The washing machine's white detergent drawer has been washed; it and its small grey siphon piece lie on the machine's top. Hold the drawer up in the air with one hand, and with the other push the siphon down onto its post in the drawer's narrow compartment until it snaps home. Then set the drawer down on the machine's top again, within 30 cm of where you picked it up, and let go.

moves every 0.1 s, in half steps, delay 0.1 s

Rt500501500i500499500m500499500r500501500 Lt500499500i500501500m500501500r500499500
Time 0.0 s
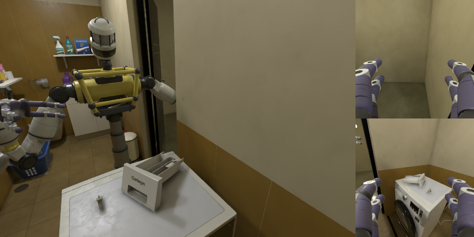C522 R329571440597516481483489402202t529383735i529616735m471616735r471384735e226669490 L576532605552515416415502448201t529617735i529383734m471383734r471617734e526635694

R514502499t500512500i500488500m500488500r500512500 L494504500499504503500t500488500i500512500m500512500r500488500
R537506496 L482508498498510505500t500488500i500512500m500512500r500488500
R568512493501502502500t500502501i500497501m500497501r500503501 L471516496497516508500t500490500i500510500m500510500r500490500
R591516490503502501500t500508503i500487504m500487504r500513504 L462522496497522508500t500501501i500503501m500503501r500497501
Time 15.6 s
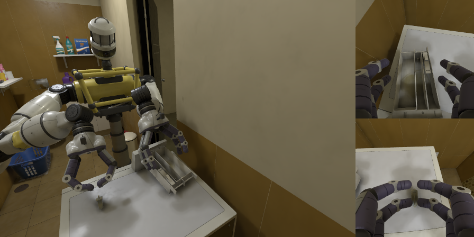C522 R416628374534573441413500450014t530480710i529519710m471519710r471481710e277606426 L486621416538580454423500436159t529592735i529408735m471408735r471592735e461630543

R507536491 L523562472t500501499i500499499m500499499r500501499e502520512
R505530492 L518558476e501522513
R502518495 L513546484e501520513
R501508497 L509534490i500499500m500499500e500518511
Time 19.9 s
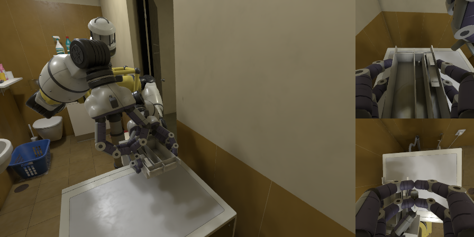C522 R458580374526596486416515449000t530488710i529511710m471511710r471487710e346551441 L473608397539558429412499452128t529576734i529422734m471424735r471578734e459635545

R550506534485504512500 L486478486496504491500
R535508523488504509500 L487482490498504494500
R520504512
R507502506
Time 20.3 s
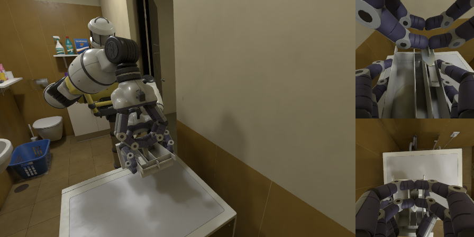C522 R470580382516596479413503450000t530488710i529511710m471511710r471487710e361543454 L470603394543551425412506454128t529576734i529422734m471424735r471578734e459634545

hold
L500500500503500501500
R499500498500500500500 L500498500
R500500500
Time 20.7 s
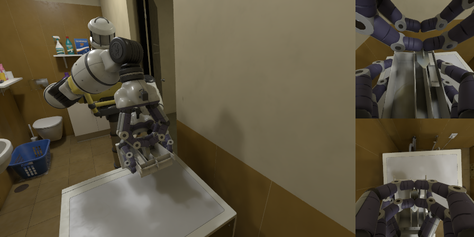C522 R470581382516596478413503451000t530488710i529511710m471511710r471487710e360544453 L470603394542551425411506454128t529576734i529422734m471424735r471578734e459634545

R502504499
R503514501497500499500
R503522501496502500500e490532485
R503524501494502500500e492534486
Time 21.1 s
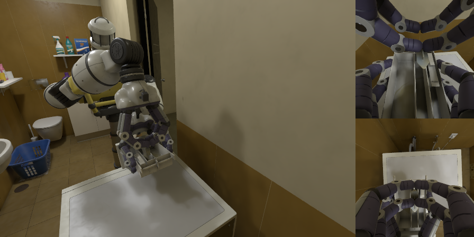C522 R470582382516596476413502451000t530488710i529511710m471511710r471487710e359547451 L470603394542551425411506454128t529576734i529422734m471424735r471578734e459634545

R504522500
R502520499498500501500
R500516496 L500498500503500503500
R501514497 L500500500
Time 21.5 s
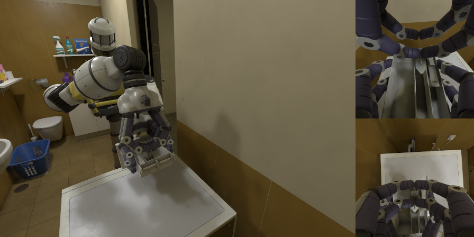C522 R471587382515595474413501451000t530488710i529511710m471511710r471487710e359551450 L470603394542551425411506454128t529576734i529422734m471424735r471578734e459634545

R502514499
R502514499
R501514497
R501514497
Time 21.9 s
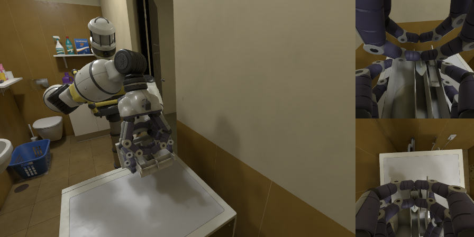C522 R471589382515595474413501451000t530488710i529511710m471511710r471487710e359552450 L470603394542552425411506454128t529576734i529422734m471424735r471578734e459634545

R502514499
R502514499
R502514499
R501512497
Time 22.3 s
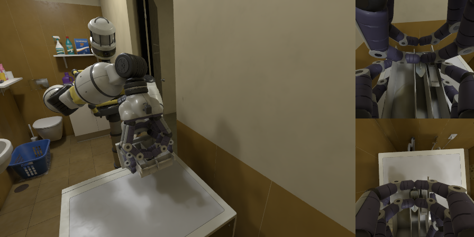C522 R472593381515595474413501451000t530488710i529511710m471511710r471487710e359555449 L470603394542552426411506454128t529576734i529422734m471424735r471578734e459634544

R502508499t500500499i500500499m500499499r500501499
Rt500497500i500503500m500503500r500498500
Rt500493500i500507500m500507500r500494500
Rt500493501i500508501m500508501r500493501
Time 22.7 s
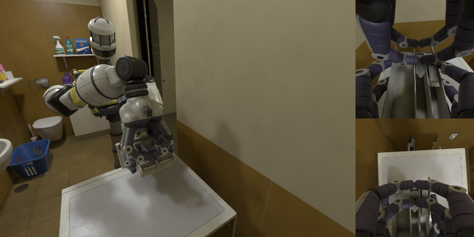C522 R472594381515595474413501451000t530487710i529512710m471512710r471487710e359555449 L470603394542552426411506454128t529576734i529422734m471424735r471578734e459634544

Rm500507501
Rm500506501
hold
Rm500504501
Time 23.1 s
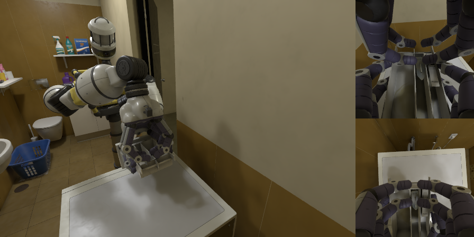C522 R472594381515595474413501451014t530480711i529520711m471519710r471480711e359555450 L470603394542552426411506454128t529576734i529422734m471424735r471578734e459634544

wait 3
Rm500502502
hold
hold
R507492502m500502502
R515484505498500501500
R522488507496500501500m500501501
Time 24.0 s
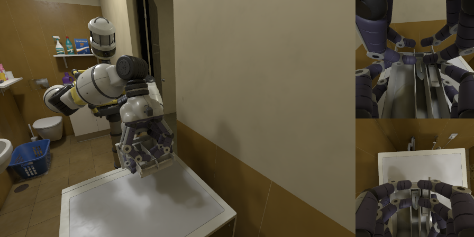C522 R473593381515595474413501451015t530480711i529520711m471522711r471480711e359554450 L470603393542552426411506454128t529576734i529422734m471424735r471578734e459634544

R519500505m500498499
R513512499 L498500501
R506514498
R503510501 L498496501
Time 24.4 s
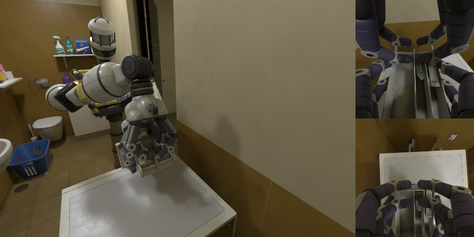C522 R476594382514595473413499451015t530480711i529520711m471521711r471480711e364551455 L470603394542552426411506454128t529576734i529422734m471424735r471578734e459634544

R502508499 L499492503
R502510499 L498490501
R502512499 L498488501
R502512499 L496484501
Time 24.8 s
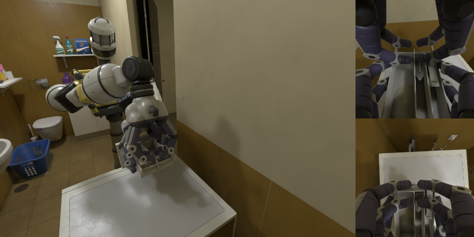C522 R476595381514595473413499451015t530480711i529520711m471518708r471480711e364552454 L470603394542552426411506454128t529576734i529422734m471424735r471578734e459633544

R504514499m500502503 L497482503
R504518499m500503505 L496482501
R504522499497502499500m500504506 L496482501
R504524499m500505507 L494478502
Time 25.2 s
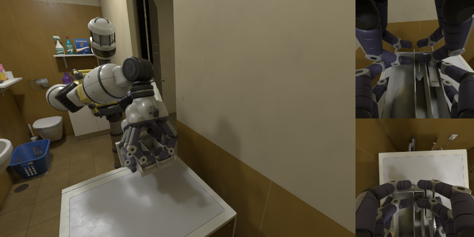C522 R476595381514595473413499451015t530480711i529520711m471517707r471480711e365552455 L470602394542553426411507454128t529576734i529422734m471424735r471578734e459633544

R506524498m500506507 L494476502
R506528498m500507508 L494472502
R505530496 L493470503
R505530496m500508509
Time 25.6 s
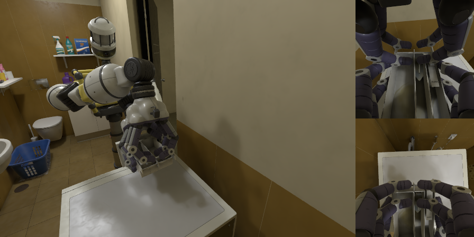C522 R476596382512596473413498451015t530480711i529520711m471517706r471480711e366551456 L470602394542554427412507454128t529576734i529422735m471423735r471577734e459632543

Rm500509510
Rm500510511
Rm500511512
Rm500512513 L494472500
R506520498m500513513 L496480500
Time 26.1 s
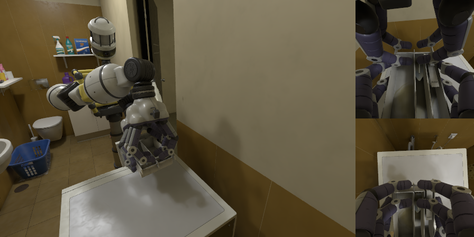C522 R476596382512596474413498451015t530480711i529520711m471517707r471480711e366551457 L470602394542554428412507454128t529577734i529422735m471423735r471577734e458632543

R506510498498502494500m500513513 L497488499e507508508
R504500499m500513512 L499496498
R502490499m500512510 L500502500
R496478500496500495500 L501502502
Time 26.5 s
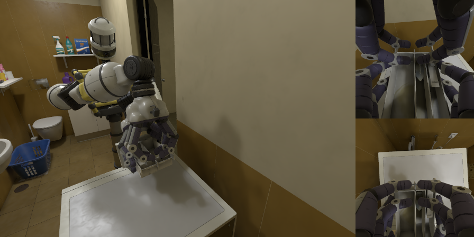C522 R476594382513596474412499452015t530480711i529520711m471523716r471480711e367549457 L470602393542552426411507454128t529577734i529422735m471423735r471577734e459633544

R493462498m500508504
R496442495m500504501 L503504503
R500428494m500493494
R503438492m500491492
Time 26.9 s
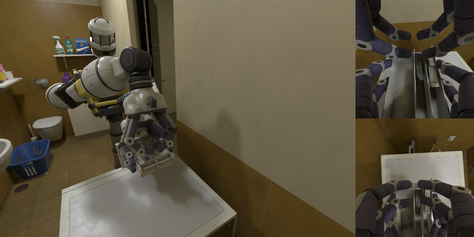C522 R475583381515595473412500452015t530480711i529520711m471528718r471480711e367543459 L470602394542552426411506454128t529577734i529422735m471423735r471577734e459634544

R504458494m500492493
R503472492e548440580
R500480494e541450572
Re524474540
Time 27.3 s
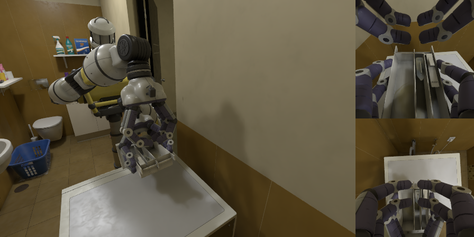C522 R475576380515595474412501452015t530480711i529520711m471521711r471480711e375531473 L470603394542552426411506454128t529577734i529422735m471423735r471577734e459634544

hold
L499502498
hold
hold
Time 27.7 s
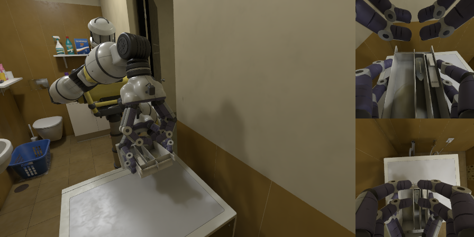C522 R475577380515595473412500452015t530480711i529520711m471520711r471480711e376530475 L470603394542552426411506454128t529577734i529422735m471423735r471577734e459634544

L498498501
hold
R503502501e490512480
R503506503e469538441
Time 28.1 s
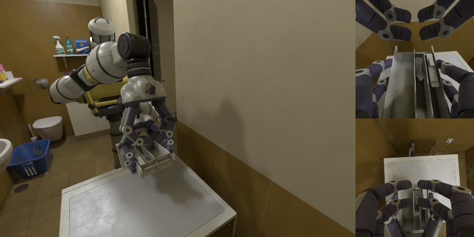C522 R476576380515595473412500452015t530480711i529520711m471520711r471480711e377530476 L470603394542552426411506454128t529577734i529422735m471423735r471577734e459634544

R499518503e460550425
R497530503e458552431
R495542510
R497550514
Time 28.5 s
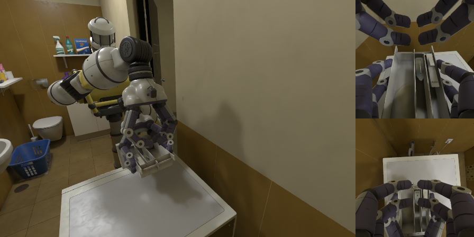C522 R476580381514595471412499452015t530480711i529520711m471520711r471480711e370538463 L470603394542552425411506454128t529577734i529422735m471423735r471577734e459634545

R497556510
R500552506
R501540504
R503530501
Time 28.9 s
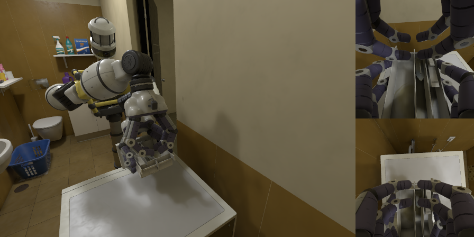C522 R476590383515595472412499452015t530480711i529520711m471520711r471480711e363549454 L470603394542552425411506454128t529577734i529422735m471423735r471577734e459634545

R501522497
R501516497 L500498500
R501510497 L498494501
R503506497 L498492501
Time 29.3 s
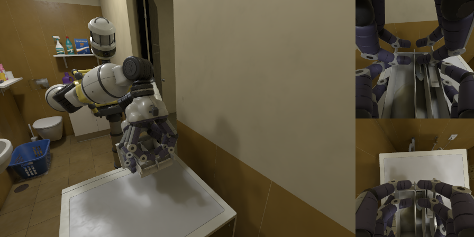C522 R476595382515595473412500452015t530480711i529520711m471520710r471480711e363552454 L470603394542552426411506454128t529577734i529422735m471423735r471577734e459634544

R502506495 L499492503
R504510494 L499490503
R504512494 L499486503
R504514494m500503503 L496484501
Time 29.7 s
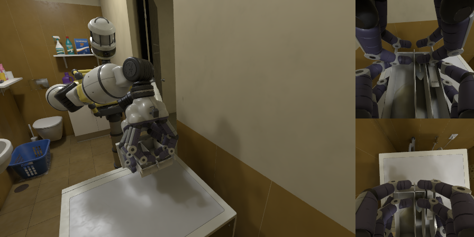C522 R477595381514595473412500452015t530480711i529520711m471518708r471480711e364551455 L470602394542552426411506454128t529576734i529422735m471423735r471577734e459633544

R504516494 L494480502
R504520494m500504506 L493478503
R504522494m500505507 L493476503
R506524493m500506508 L491472504
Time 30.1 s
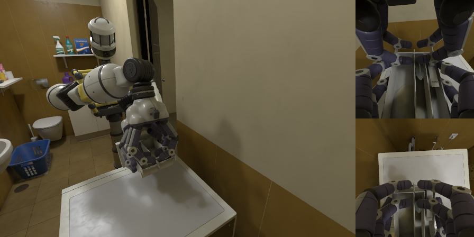C522 R477596381513596474412499452015t530480711i529520711m471517706r471480711e366550456 L470602394542554427412507454128t529576734i529422735m471423735r471577734e459632543

R506526493m500508509 L491470504
Rm500509510 L491468505
Rm500510511
Rm500511512
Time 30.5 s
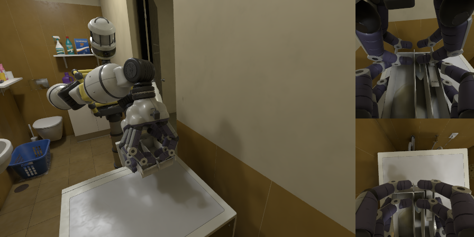C522 R476596381513596474413499452015t530480711i529520711m471516706r471480711e367549458 L470602394543555428412507454128t529577735i529422735m471423735r471577734e459631543

R506526493m500512513 L491470504
Rm500513514
R507528491m500514514
R508528488497500497500m500515514
R510528487m500516514
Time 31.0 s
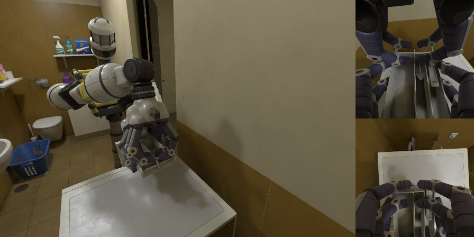C522 R476596381513596475413499452015t530480711i529520711m471516707r471480711e368549458 L470602394542555428412507454128t529577735i529422735m471423735r471577734e459631543

R509528486497500497500m500517515
R509528486m500518515
R511526485m500519515
Rm500519515
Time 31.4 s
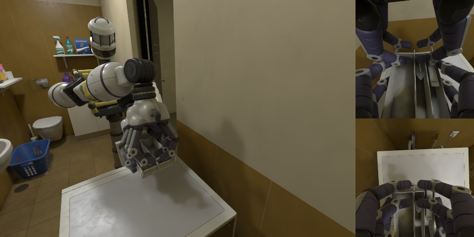C522 R477596381512596476413499451015t530480711i529520711m471517708r471480711e372545464 L470603394542555428412507454128t529577735i529423735m471423735r471577734e458631543

R509526486m500520515
Rm500520515
hold
Rm500521514
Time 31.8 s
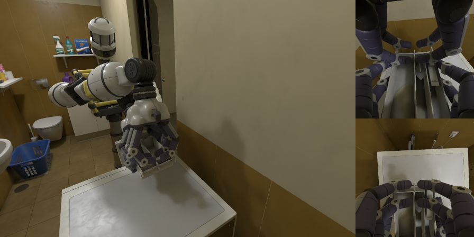C522 R477596380511596476412498452015t530480711i529520711m471518710r471480711e372545464 L470602394542555428412507454128t529577735i529423735m471423735r471578734e458631542

R508522488 L494470507
R506512493m500521514 L495480504
R503504497m500521514 L497488503
R499498498 L499496503e510516513
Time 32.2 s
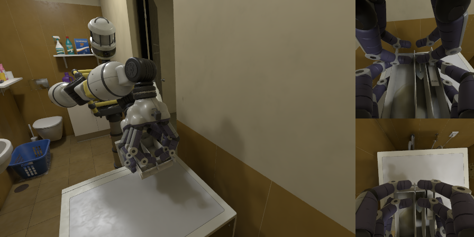C522 R477596381512596476412498452015t530480711i529520711m471520712r471480711e372545464 L470602394542555428411507454128t529577735i529423735m471424735r471578734e458631543

R497488499m500517508 L503500503
R496472500m500514505
R494458502m500509502 L503496503
R493448505m500490493
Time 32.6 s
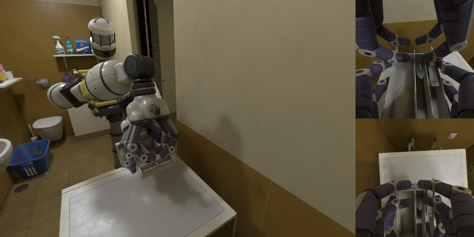C522 R476591382513596474412499452015t530480711i529520711m471537722r471480711e368545459 L470603394542552426411506454128t529577735i529423735m471423735r471578734e459633544

R495456504m500484490
R496472501m500486491
R499486503
R498494501
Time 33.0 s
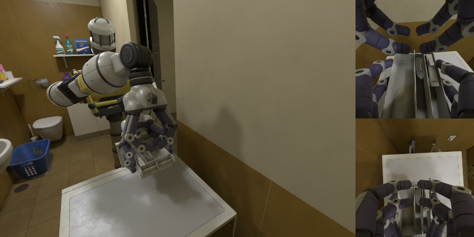C522 R476583382514596474413499451015t530480711i529520711m471522712r471480711e368541460 L470603394542552426411506454128t529577735i529423735m471423735r471578734e459634545

hold
hold
hold
R486486492497500499500 L505510502503500503500
R469470482495500498500 L509520507506502504500
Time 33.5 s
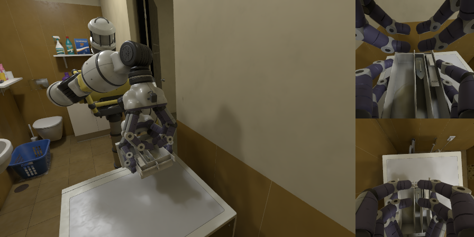C522 R475583382514595474413499451015t530480711i529520711m471521711r471480711e366542459 L470603394542552425411506454128t529577735i529423735m471423735r471578734e459634545

R447456469492500495500e426524430 L514534509509502507500
R432454462490500491500 L517540511513502510500
R416462462490500491500 L519546510515502511500
R408476461488500492500 L515544511517502511500
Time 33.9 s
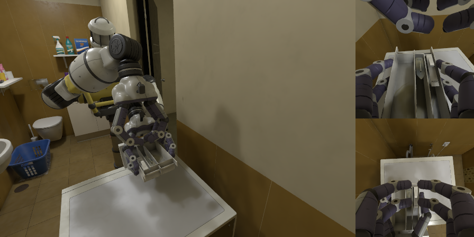C522 R464574376518592465412499452015t530480711i529520711m471521711r471480711e348548443 L473611396538558428410504456128t529577735i529423735m471423735r471578734e461636546

R405492471487498490500 L513540512518500512500
R403506478487498490500e377562432 L513538510518502512500e506490498
R398518486488500492500e379568442 L512540508518502514500e509486495
R402522497486500492500 L512542508518502514500e504486494
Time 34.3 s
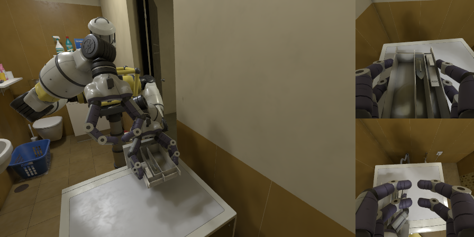C522 R445572370525586455413500451015t530480711i529520711m471521711r471480711e321560428 L475620398532567433409502458128t529577735i529423735m471423735r471578734e462636547

R411520509489500494500 L507542508520500512500e502484493
R424514515489500494500 L505536507517500511500
R446506517494500496500 L506530504514500509500
R460502518495500498500 L506528504512500508500
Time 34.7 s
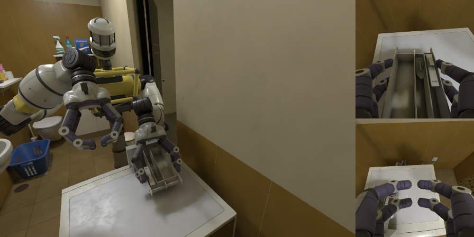C522 R428575372530578445413500451015t530480711i529520711m471521711r471480711e300570423 L477629400526576440409499459128t529577735i529423735m471423735r471577735e462634545

R478496511 L503524503
L501520502
R503500501 L500518500
L500514500
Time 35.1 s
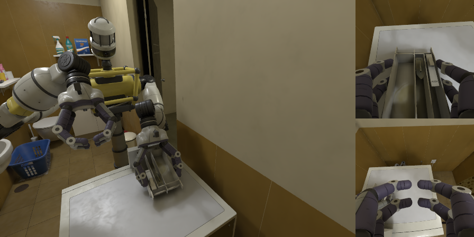C522 R424575373531577444413500451015t530480711i529520711m471521711r471480711e297571422 L477634400524578443409498459128t529577735i529423735m471423735r471578735e461635546

R498500501 L501506502
hold
hold
hold
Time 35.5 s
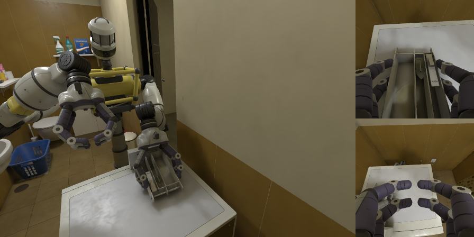C522 R424575374531577444413500451015t530480711i529520711m471521711r471480711e297571422 L477635400524578443409498459128t529577735i529423735m471423735r471577734e461635546

L499502498501500497500t500482499i500526498m500527498r500472498
Lt500494500i500509500m500509500r500491500
L500502500502500499500t500501500i500499500m500499500r500501500
L500502500t500503500i500497500m500497500r500503500
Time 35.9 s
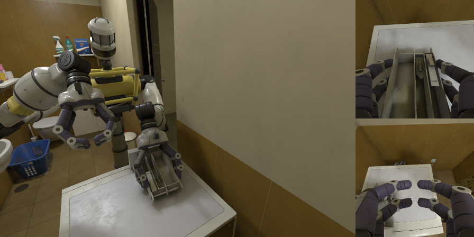C522 R424575374531577444413500451015t530480711i529520711m471521711r471480711e297571422 L477635400524578442409498460129t529577734i529422735m471423735r471578734e461636547

Lt500505500i500496500m500496500r500505500
Lt500515500i500483500m500484500r500517500
Lt500518500i500481500m500481500r500518500
Li500488500m500487500r500512500
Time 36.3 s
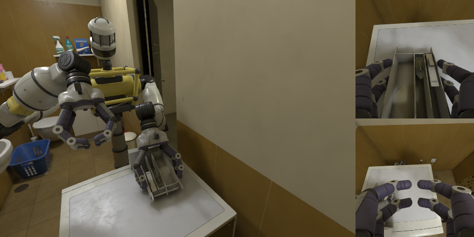C522 R424575374530577444413500452015t530480711i529520711m471521711r471480711e297571422 L477636400524578443409498460155t529590735i529409735m471410735r471591735e461635546

hold
Lt500501500
hold
hold
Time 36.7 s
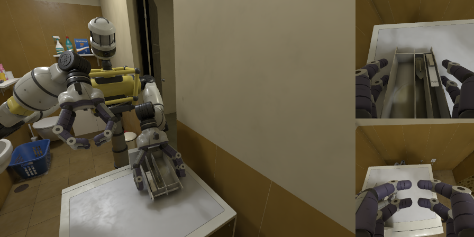C522 R424575374530577444413500451015t530480711i529520711m471521711r471480711e297571422 L477636400524579443409499459170t529598735i529402735m471402735r471598735e461635546

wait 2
L500498500
L497492508498500501500
L493482516496502500500
L490472525495502498500
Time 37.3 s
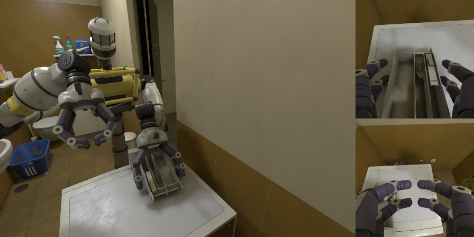C522 R424575373531577444413500451015t530480711i529520711m471521711r471480711e297571422 L477635401524578442409498460171t529599735i529402735m471402735r471598735e461636546

L488462530495502498500
L482452537493502498500
L480444542489502498500e508518516
L483438543486502497500e511518517
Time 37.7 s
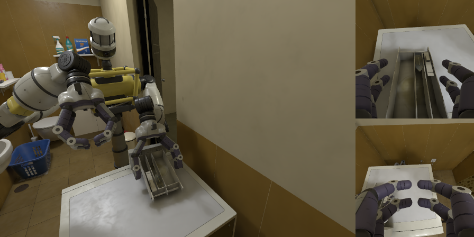C522 R424575374531577445413500451015t530480711i529520711m471521711r471480711e297571422 L474624409524573436408497462171t529598735i529402735m471402735r471598735e462641551

L484438541486502497500e510516515
L486444531486502497500
L489450521486502497500
L497460510486502497500
